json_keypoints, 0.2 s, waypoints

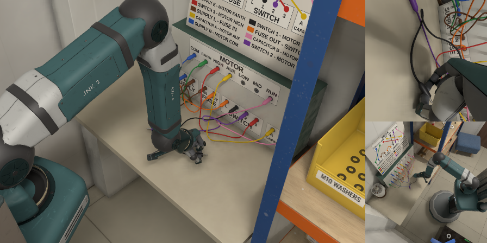R 527 -240 800, 6 -48 -87, 99 12 1, 1, tips 17 35 106, 19 56 107, 7 45 63. Base. Camera -256 -394 1717, 69 19 -70, 28 -96 1
{"arm": {"points": [519.8, -182.3, 904.5, 516.7, -241.2, 799.5, 537.5, -238.8, 799.6], "thumb": [17.1, 34.6, 106.1], "index": [19.3, 56.2, 107.2], "middle": [6.6, 44.8, 63.0]}, "base": [0.0, 0.0, 0.000]}

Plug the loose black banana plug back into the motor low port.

{"arm": {"points": [503.5, -169.1, 892.4, 512.3, -244.5, 798.9, 531.7, -239.7, 799.0], "thumb": [17.6, 40.6, 103.9], "index": [20.0, 51.0, 105.3], "middle": [6.6, 44.8, 62.9]}}
